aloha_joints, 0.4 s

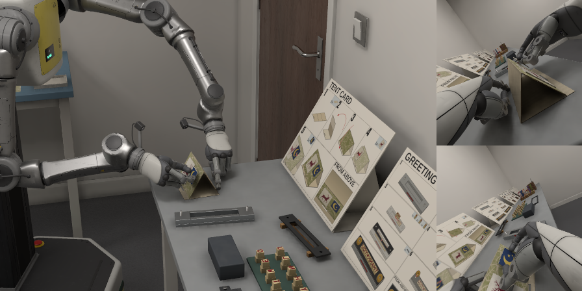R joints -8 12 -14 108 -44 -40 134, 596 -308 60, 88 32 -35, 34 -94 0, 19, tips 16 27 122, 18 75 124, 7 49 67, -11 47 60. L joints 92 -1 -126 47 -151 -15 -86, 654 -213 -9, 2 -24 -97, -38 90 -23, 0, tips 27 -85 103, 32 -120 131, 5 -44 70, -11 -41 63. Torso joints 721. Base. Camera 832 -2085 969, -8 91 -42, 100 9 -1
[1.610, -0.013, -2.199, 0.819, -2.635, -0.260, -1.502, 0.00, 0.027, -0.085, 0.103, 0.032, -0.120, 0.131, 0.005, -0.044, 0.070, -0.011, -0.041, 0.063, -0.135, 0.207, -0.237, 1.882, -0.768, -0.704, 2.334, 0.18, 0.016, 0.027, 0.122, 0.018, 0.075, 0.124, 0.007, 0.049, 0.067, -0.011, 0.047, 0.060, 0.721, 0.000, 0.000, 0.000]

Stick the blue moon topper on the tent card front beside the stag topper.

[1.617, -0.032, -2.229, 0.806, -2.637, -0.265, -1.468, 0.00, 0.027, -0.085, 0.102, 0.030, -0.116, 0.132, 0.006, -0.043, 0.070, -0.011, -0.041, 0.063, -0.102, 0.237, -0.267, 1.840, -0.789, -0.722, 2.396, 0.03, 0.017, 0.042, 0.118, 0.020, 0.060, 0.119, 0.007, 0.049, 0.067, -0.011, 0.046, 0.061, 0.721, 0.000, 0.000, 0.000]
